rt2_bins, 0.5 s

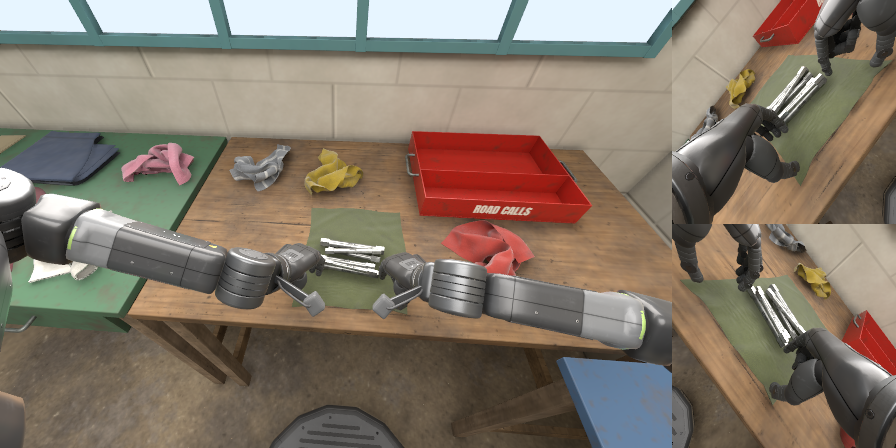R 385 -92 829, 0 0 -100, 92 40 0, 34, tips 15 18 124, 15 92 127, 6 43 74, -10 40 65, -21 39 59. L 392 88 837, 6 -3 -100, -91 41 -7, 50, tips 15 -14 125, 21 -79 125, 4 -79 125, -13 -80 122, -28 -82 109. Base. Head 4 46. Camera 95 6 1373, 66 5 -75, 7 -100 0

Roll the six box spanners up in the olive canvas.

0 128 128 128 128 128 128 190 128 138 127 128 111 128 128 128 127 128 128 127 128 128 128 128 128 128 128 128 128 122 128 128 128 128 128 128 128 128 128 128 128 128 128 128 128 128 128 128 128 128
